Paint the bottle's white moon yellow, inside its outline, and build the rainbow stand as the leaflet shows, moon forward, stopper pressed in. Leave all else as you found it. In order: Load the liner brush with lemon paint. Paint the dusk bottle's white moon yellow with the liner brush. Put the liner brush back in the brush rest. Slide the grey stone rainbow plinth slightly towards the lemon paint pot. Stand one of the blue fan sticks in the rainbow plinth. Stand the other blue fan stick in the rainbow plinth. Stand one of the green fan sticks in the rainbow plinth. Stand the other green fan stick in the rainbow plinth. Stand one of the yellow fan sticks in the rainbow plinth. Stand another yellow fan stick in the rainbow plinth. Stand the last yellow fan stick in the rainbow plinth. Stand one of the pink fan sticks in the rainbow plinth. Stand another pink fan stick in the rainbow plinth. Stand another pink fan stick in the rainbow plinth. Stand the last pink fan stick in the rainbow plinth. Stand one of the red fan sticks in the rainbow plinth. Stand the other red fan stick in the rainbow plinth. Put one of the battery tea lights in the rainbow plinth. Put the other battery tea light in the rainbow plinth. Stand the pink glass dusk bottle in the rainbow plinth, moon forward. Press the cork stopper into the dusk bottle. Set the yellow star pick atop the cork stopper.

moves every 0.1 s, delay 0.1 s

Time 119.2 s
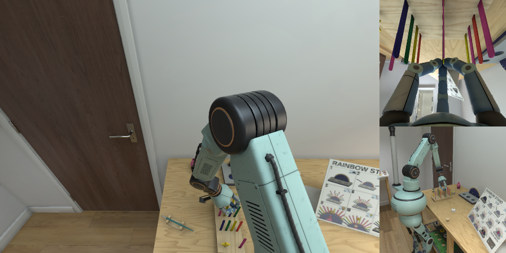C535 R551669334560580497544470585002t500491647i508505648m493504648e527538306 E485535

hold
Rm504498497
Rt500502499i498498498m502499498
hold
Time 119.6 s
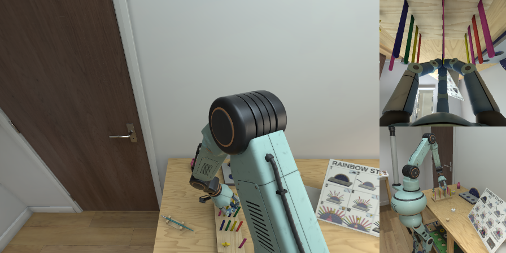C535 R551669334560580497544470585000t500491646i507505646m494503646e527538306 E485535

Ri499497499m501500500
hold
hold
R500492500
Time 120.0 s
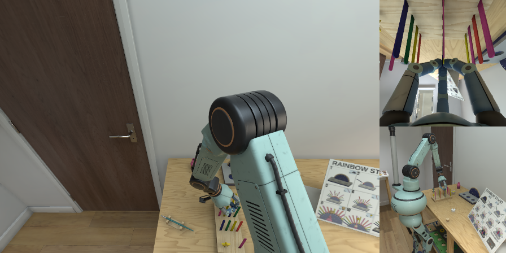C535 R551669334560580497544470585000t500491646i507504646m495503646e527538306 E485535

R501483500
R501481500
R501484500
R501490500
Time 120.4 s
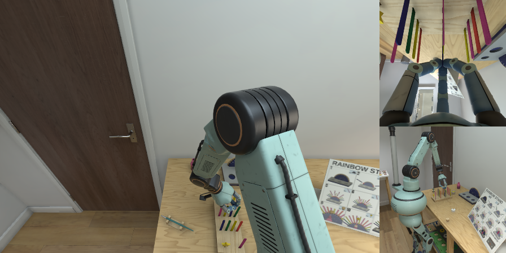C535 R551663334560580497544470585000t500491647i507504646m495503646e529534302 E485535

R500497500
hold
hold
Rt500503499m499500500
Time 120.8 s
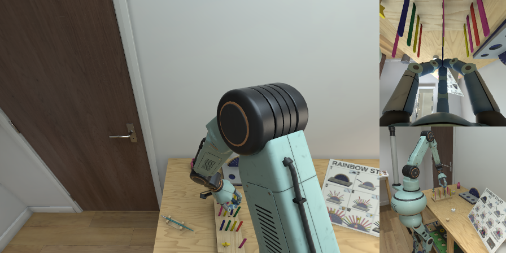C535 R551661334560580497544470585000t500491647i507504646m495503646e530533300 E485535

hold
hold
Rm502499499
hold
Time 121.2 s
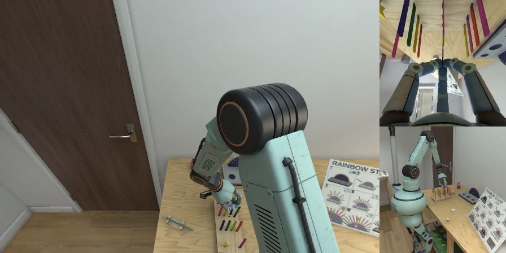C535 R551661334560580497544470585000t500491647i507504646m494503646e530533300 E485535

hold
hold
R500498501499500500500
R500490507496495500500
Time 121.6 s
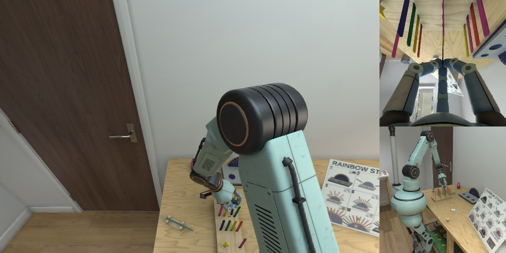C535 R551661334560580497544470585000t500491647i507504646m495503646e530533300 E485535

R500480515492489500500
R499472522487482501500
R498467527483478501500
R499468528482476501500
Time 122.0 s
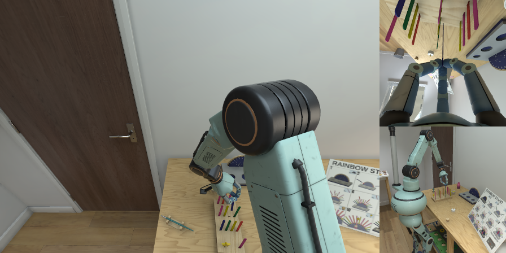C535 R551653340560580497530481593000t500491647i507504646m495503646e532530297 E485535

R499471527482476501500
R498475526482475501500
R497479525483475501500
R497483524483475501500
